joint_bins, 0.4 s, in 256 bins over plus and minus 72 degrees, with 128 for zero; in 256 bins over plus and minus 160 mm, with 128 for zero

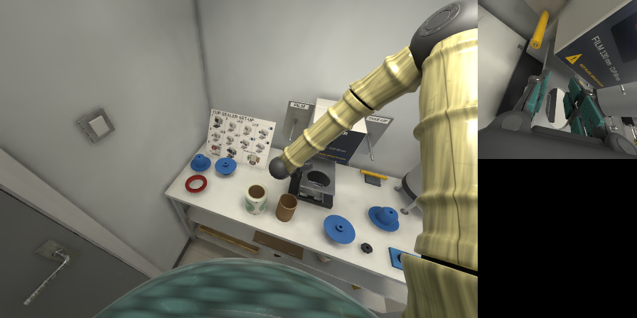R joints 121 15 24 122 53 81 120, 716 -261 238, 61 -62 -49, -34 -76 55, 36. Torso joints 777. Base. Camera 131 5 847, 70 5 -72, 7 -100 0

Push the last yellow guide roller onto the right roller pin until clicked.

136 155 120 138 113 116 142 81 128 128 128 128
